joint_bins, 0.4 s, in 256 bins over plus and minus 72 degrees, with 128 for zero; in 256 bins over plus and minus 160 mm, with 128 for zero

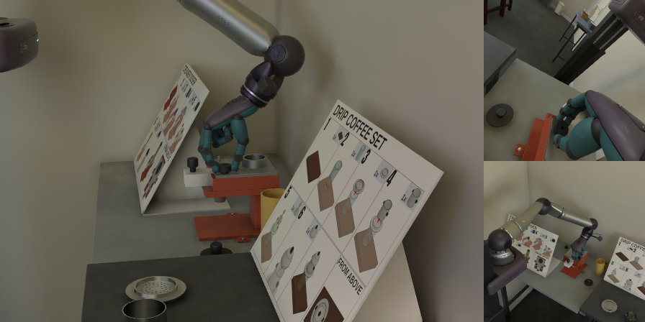R joints -6 88 -51 52 45 95 155, 538 -147 109, 0 0 -100, -99 15 0, 20, tips 15 28 124, 25 62 125, 6 64 125, -10 43 56, -22 42 51. Torso joints 857. Base. Camera 476 -1520 509, 7 96 -28, 100 -7 -1

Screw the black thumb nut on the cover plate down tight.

115 126 124 140 115 112 96 89 126 120 129 128 137 129 128 136 129 128 126 131 128 127 130 127 128 128 128
